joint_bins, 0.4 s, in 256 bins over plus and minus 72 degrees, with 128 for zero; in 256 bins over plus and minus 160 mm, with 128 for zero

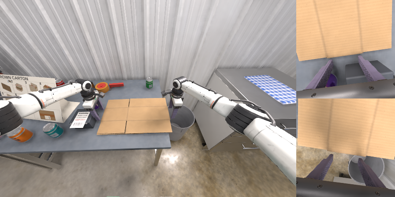R joints 64 17 -71 51 65 -82 -60, 584 -172 783, 0 0 -100, 100 3 0, 80. L joints 72 37 -93 54 86 -71 -71, 570 346 780, 0 0 -100, -100 -3 0, 80. Torso joints 394. Base. Head 0 46. Camera 151 0 1365, 70 0 -72, 0 -100 0

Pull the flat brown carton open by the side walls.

127 127 128 125 128 129 127 159 126 126 128 124 128 130 126 160 128 128 128 128 128 128
